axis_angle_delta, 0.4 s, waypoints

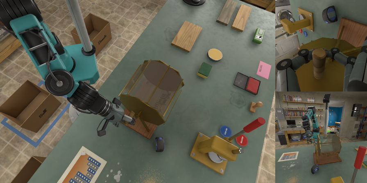R 510 303 240, 39 60 -69, -42 -55 -72, 0, tips 0 -9 108, 19 77 116, 0 3 109, -19 76 116. Camera 660 259 875, -40 15 -90, 26 96 5

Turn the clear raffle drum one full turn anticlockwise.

position: -3.3 -3.3 -4.3; rotation: -0.56 0.69 0.46 0.2; gripper: 0.0; thumb: 0.0 0.7 -0.4; index: 0.0 -0.1 0.1; middle: 0.0 -0.9 -0.6; ring: 0.0 -0.6 0.3
